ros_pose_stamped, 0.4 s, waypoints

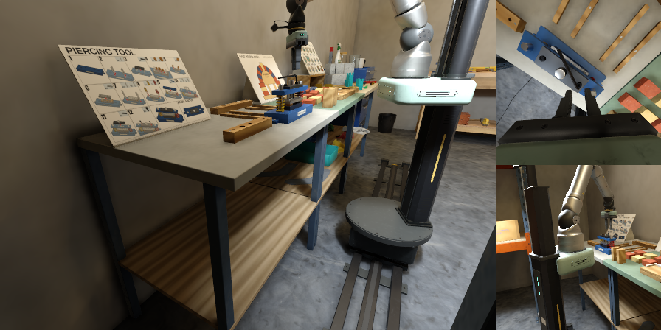R 525 165 1013, -4 5 -100, 35 -94 -6, 24. Base. Camera 523 1250 1020, 18 -91 -38, -98 -18 -3
pose: {position: {x: 0.5251, y: 0.1653, z: 1.0129}, orientation: {x: -0.984, y: -0.176, z: 0.015, w: 0.028}}
gripper: {position: 0.0236}
base: {forward: 0.0000, left: 0.0000, turn_left: 0.000}

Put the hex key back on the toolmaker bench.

pose: {position: {x: 0.5312, y: 0.1566, z: 1.0122}, orientation: {x: -0.987, y: 0.029, z: 0.103, w: 0.120}}
base: {forward: 0.0000, left: 0.0001, turn_left: 0.000}
